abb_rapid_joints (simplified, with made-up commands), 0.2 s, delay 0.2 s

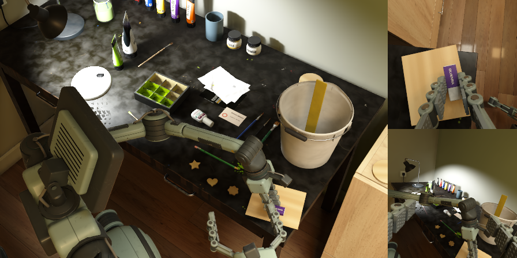R joints 30 59 37 109 -47 87 -16, 390 -315 377, 38 92 -7, 92 -38 -4, 116. L joints 83 -8 -65 69 -114 91 19, 597 -215 71, 23 -28 -93, -78 -63 0, 21. Torso joints 208. Camera 56 -722 1274, 32 56 -76, 85 -52 -3
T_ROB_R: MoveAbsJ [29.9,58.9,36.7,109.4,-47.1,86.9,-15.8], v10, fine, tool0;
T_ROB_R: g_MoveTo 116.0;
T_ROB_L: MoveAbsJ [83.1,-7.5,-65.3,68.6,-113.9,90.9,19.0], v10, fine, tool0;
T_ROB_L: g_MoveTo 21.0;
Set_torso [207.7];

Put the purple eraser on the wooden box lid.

T_ROB_L: MoveAbsJ [81.8,-7.0,-66.2,69.1,-114.5,89.7,19.0], v80, fine, tool0;
T_ROB_L: g_MoveTo 12.6;
